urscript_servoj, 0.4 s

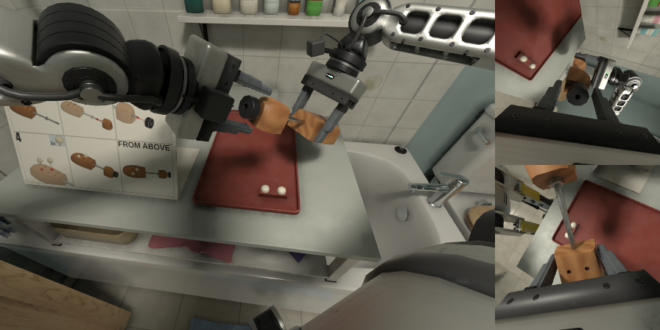R joints 119 76 -117 101 -54 83 -77, 390 -312 161, -7 49 -87, 99 14 0, 73. L joints 111 17 -100 111 -92 23 -67, 369 -168 254, 13 -84 -52, 8 -52 85, 57. Torso joints 372. Base. Head -26 46. Camera 113 -35 426, 62 -30 -72, -43 -90 0
servoj([2.0758, 1.3343, -2.0418, 1.7607, -0.9510, 1.4413, -1.3493]) # right
rq_move(85) # right
servoj([1.9423, 0.3046, -1.7455, 1.9341, -1.6073, 0.4017, -1.1689]) # left
rq_move(122) # left
set_torso([0.372])
set_base([0.000, 0.000, 0.0000])
set_head([-0.4473, 0.8065])

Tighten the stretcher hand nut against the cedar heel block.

servoj([2.0773, 1.3348, -2.0407, 1.7619, -0.9507, 1.4429, -1.3475]) # right
rq_move(108) # right
servoj([1.9710, 0.3384, -1.7559, 1.9578, -1.5438, 0.3905, -0.5730]) # left
rq_move(143) # left
set_base([0.000, 0.000, -0.0001])
set_head([-0.4456, 0.8064])
